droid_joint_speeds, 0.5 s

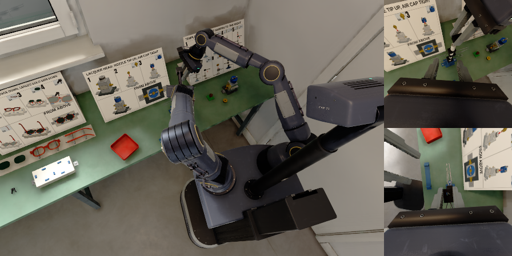R joints -25 70 26 37 -17 78 116, 553 194 1033, -11 41 -90, 97 25 -1, 21. L joints 61 4 61 125 136 -14 18, 469 233 1056, 66 -14 -74, -21 -98 0, 42. Torso joints 537. Base. Camera -143 440 1949, 40 -21 -89, -26 -96 11

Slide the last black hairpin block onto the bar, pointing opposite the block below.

[0.01, 0.03, -0.01, -0.02, 0.00, -0.02, -0.02, 1.00, 0.00, 0.00, 0.00, 0.00, 0.00, 0.00, 0.00, 0.61, 0.000, 0.000, 0.000, 0.000]
